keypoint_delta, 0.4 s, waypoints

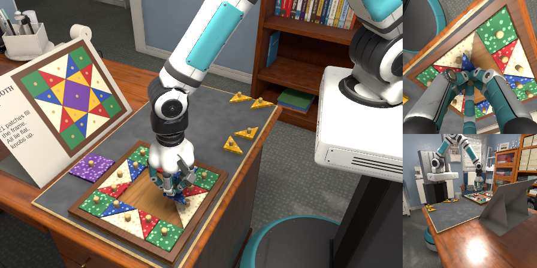R -63 602 544, 0 100 0, -89 0 46, 8, tips 0 -11 146, 11 -4 146, 8 10 147, -8 10 147, -11 -4 146. Base. Camera 704, 0 63 78, 100 -1 0

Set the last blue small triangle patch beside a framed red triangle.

R491525464493500504508500497t500513492i482506488m488483487r512484488l517505489 B500500500
